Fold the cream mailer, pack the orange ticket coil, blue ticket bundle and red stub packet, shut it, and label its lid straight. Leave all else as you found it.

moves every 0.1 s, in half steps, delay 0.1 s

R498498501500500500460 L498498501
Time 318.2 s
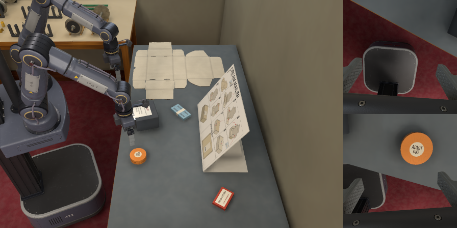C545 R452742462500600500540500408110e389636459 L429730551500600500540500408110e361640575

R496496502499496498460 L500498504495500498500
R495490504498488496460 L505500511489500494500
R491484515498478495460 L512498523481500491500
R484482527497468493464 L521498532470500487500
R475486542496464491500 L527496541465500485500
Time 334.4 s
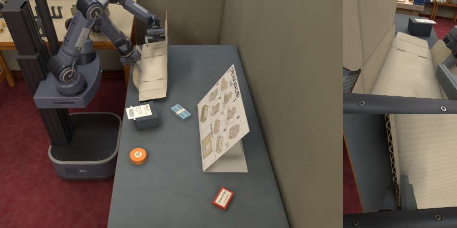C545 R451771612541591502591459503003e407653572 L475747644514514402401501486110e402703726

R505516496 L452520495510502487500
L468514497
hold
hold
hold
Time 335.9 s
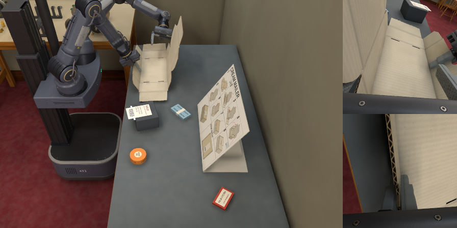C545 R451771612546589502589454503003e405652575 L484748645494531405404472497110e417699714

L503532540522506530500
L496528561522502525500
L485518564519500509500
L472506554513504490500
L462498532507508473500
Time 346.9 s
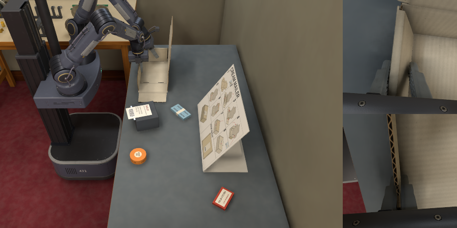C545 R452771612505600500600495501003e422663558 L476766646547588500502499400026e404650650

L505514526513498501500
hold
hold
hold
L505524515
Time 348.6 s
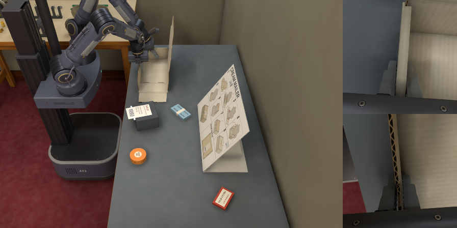C545 R452771612504600500600496501015e422663558 L477769648548588502501502400009e406651647

R497476497 L500504504
R497454497
R496424495
R495406494500500500460
R489412494510500502460
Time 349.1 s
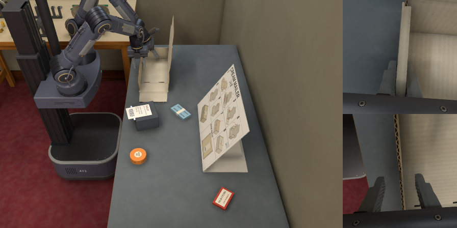C545 R452759611504600500600496502044e418659554 L477769649548588503501502400009e406651647

R481430497521498504460 L501504506
R477472497531498506500 L499502522
R473506499534500507460 L499502547504498500500
R478548495524500505473 L500502574503498501500
R489568490514500502500 L499502595500498500500
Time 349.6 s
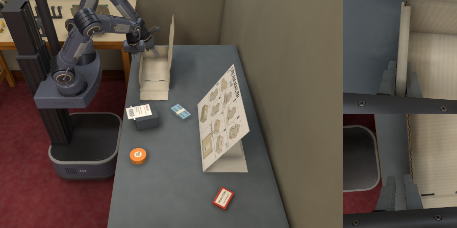C545 R447750610500598521600500502005e410654541 L477768654547588503502502400010e406651651

R522562486507500501500 L496502603
R553540487 L495502601500498500500
R574516509 L498504578500500500500
R574504533 L498508560500500500500
R557502558 L498508529
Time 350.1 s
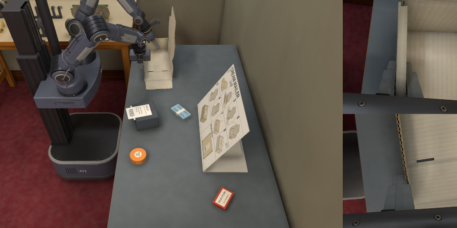C545 R457760609499597526600500503000e418660539 L476768676547588503504501400011e404652672

R532502576 L497508508497506497500
R500502592
R473500597 L497508479492510497495
R500502496500500500510 L498498501500500500500
R501500497500500500505
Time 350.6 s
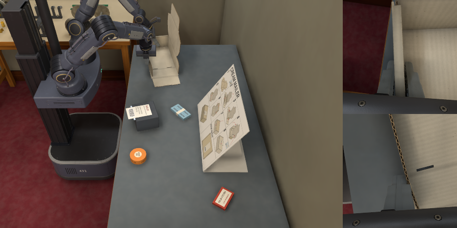C545 R462760619499597525600501502000e424665548 L476768682546589506508503400012e404652673

hold
hold
hold
hold
R487500490
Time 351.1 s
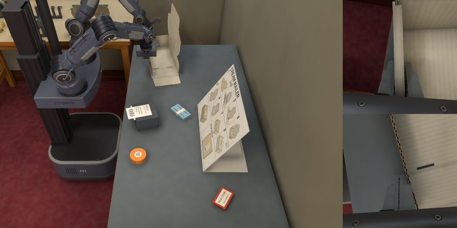C545 R462760619499597525600501502000e424665548 L477768683546589508510504401011e405652672

R472500482 L498500495
R456500471 L495500489495508498500
R442500464 L495502485495512498500
R436500461 L495504480495514498497
R439500462502500499500 L498504481495512498500
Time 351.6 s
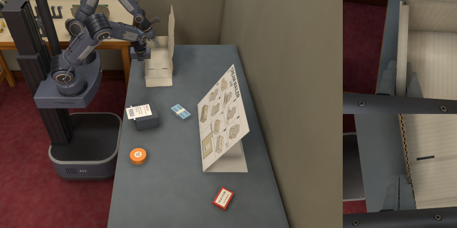C545 R453761612499597525600500502000e420661543 L476769680546589503504501400010e403653676

R451500469 L498504486497508497500
R463498477 L499504492
R479498487
hold
hold
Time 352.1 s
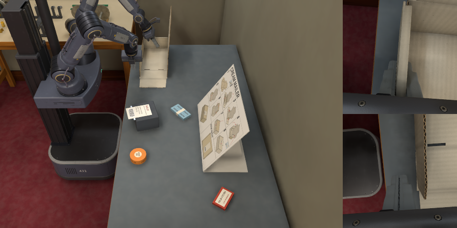C545 R444761606499597525600500502000e412656538 L476769679547588499500499400009e402653680

hold
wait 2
R515502500
R534502502
R556502503
R568500509
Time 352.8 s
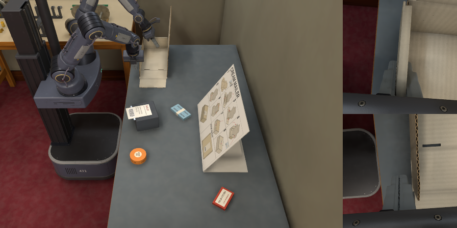C545 R447761607499597525600500502000e414658538 L476769679547588499500499400009e402653680

R571498525502500499500
R562498547
R540498565
R516498576
R486498576
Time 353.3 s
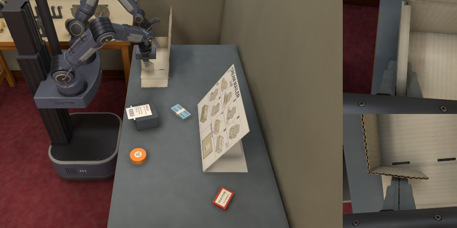C545 R463761615499597526600501502000e424665545 L476769679547588500501499400009e402653679

R465498568
R457498550
R462500528
R474500511
hold
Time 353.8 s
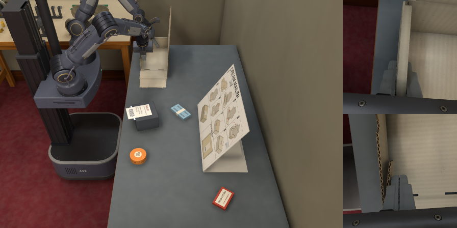C545 R456761630500597526600500502000e424664555 L476769678547588499499499400009e402653680

hold
hold
R512494488504500500500
R531484475511500500500
R550472456518500501500
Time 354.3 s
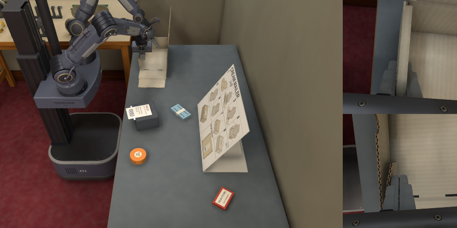C545 R457760629500596528600500502000e424664555 L476769678547588499499499400009e402653680

R560466443524500500500
R563462430527500501500
R561462427529500500500
R563464430529500500500
R572470435527500501500
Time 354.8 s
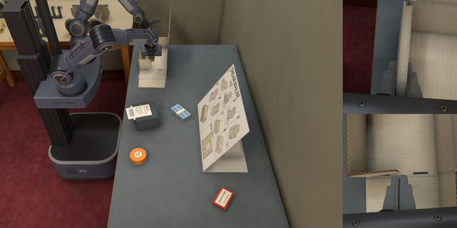C545 R470752616499589545600500502000e425668534 L476769678547588499499499400009e402653680

R578482450522500501500
R587494463520500500500
R590514480518500501500
R581534495513500501500
R544558515506502499500
